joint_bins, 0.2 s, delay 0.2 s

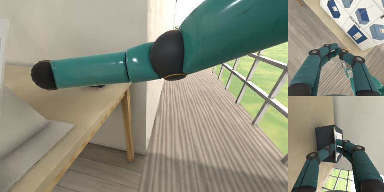R joints 62 22 -52 59 -20 -78 101, 711 -243 882, 75 -59 -29, 15 -27 95, 0, tips 0 -6 145, 12 6 146, -12 7 146. L joints 101 88 -89 131 -103 59 -34, 448 236 1009, 45 -13 -89, -26 -97 1, 0, tips 0 6 145, 12 -3 146, -12 -4 146. Torso joints 476. Base. Head -46 30. Camera 171 -65 1053, 60 -62 -50, -72 -70 0

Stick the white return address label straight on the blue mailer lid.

125 137 130 150 132 120 120 0 128 128 128 128 128 128 128 128 128 128 127 128 128 128 128 129 0 128 128 128 128 128 128 128 128 128 128 128 128 128 128 128
